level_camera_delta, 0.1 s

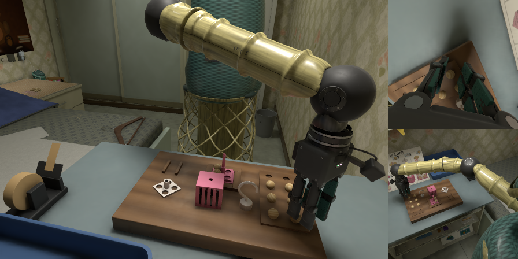R 229 328 361, 0 100 0, -85 0 -53, 32. Camera 417, 1 41 91, 100 -2 0

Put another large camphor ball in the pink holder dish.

R501516500
